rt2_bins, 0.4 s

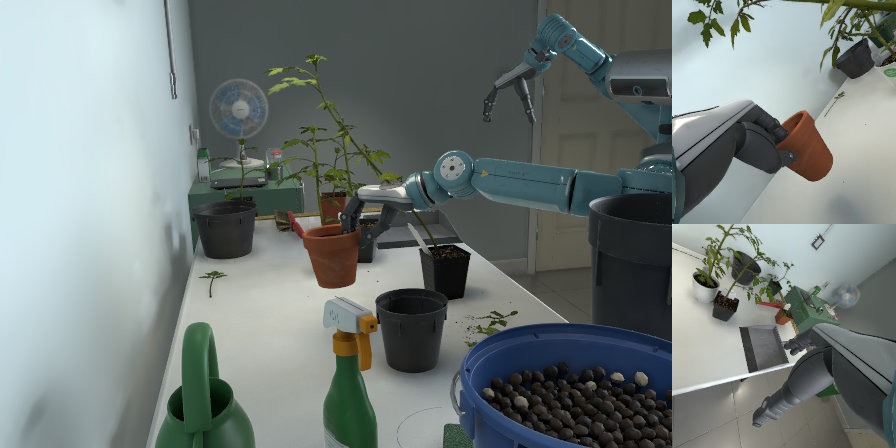R 539 16 352, 0 0 -100, 100 0 0, 96, tips 15 -12 123, 21 106 124, 4 106 125. L 545 629 187, 45 17 -88, -83 -30 -48, 4, tips 14 -35 124, 21 -54 125, 4 -55 126. Camera -123 1473 484, 63 -74 -24, -77 -64 -4

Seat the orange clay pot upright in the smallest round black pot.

0 128 128 128 128 128 128 0 128 128 128 128 128 128 128 128 128 86 131 151 128 124 179 255 128 128 128 128 128 128 128 128 128
